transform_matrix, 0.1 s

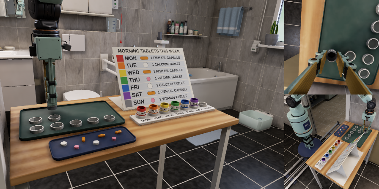R 917 250 67, 0 0 -100, -100 1 0, 35. Camera 52 356 356, 81 -50 -30, -51 -86 6
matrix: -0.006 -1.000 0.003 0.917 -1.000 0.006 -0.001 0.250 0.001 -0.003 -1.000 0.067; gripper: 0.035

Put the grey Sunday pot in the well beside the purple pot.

matrix: -0.006 -1.000 0.000 0.909 -1.000 0.006 -0.002 0.231 0.002 0.000 -1.000 0.105; gripper: 0.026
